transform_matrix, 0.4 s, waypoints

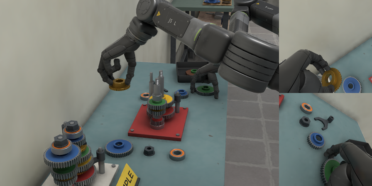R 389 -220 835, 0 0 -100, 91 -42 0, 84, tips 15 -3 125, 23 96 126, 6 96 125, -10 40 66, -21 39 60. L 603 206 1047, 0 0 -100, -100 0 0, 30, tips 15 -24 124, 24 -69 126, 6 -68 125, -10 -43 56, -22 -42 51. Base. Camera 326 1105 1435, 22 -88 -42, -97 -23 -2
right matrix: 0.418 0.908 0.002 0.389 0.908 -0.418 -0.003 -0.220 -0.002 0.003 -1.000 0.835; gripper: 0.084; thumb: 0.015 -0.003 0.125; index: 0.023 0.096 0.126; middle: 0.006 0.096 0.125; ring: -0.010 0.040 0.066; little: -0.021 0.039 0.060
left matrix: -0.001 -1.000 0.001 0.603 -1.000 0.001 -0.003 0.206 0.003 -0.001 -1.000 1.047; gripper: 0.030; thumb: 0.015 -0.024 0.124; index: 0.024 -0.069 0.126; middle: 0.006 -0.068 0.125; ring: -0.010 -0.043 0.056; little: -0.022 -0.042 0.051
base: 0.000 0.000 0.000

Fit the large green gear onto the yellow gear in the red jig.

right matrix: 0.419 0.908 0.002 0.395 0.908 -0.419 -0.002 -0.228 -0.001 0.003 -1.000 0.835; gripper: 0.083; index: 0.024 0.097 0.126; middle: 0.006 0.095 0.125; little: -0.022 0.039 0.060
left matrix: 0.005 -1.000 -0.002 0.602 -1.000 -0.005 0.000 0.205 0.000 0.002 -1.000 1.048; gripper: 0.015; thumb: 0.017 -0.047 0.118; index: 0.022 -0.057 0.122; middle: 0.006 -0.057 0.121; little: -0.021 -0.041 0.051
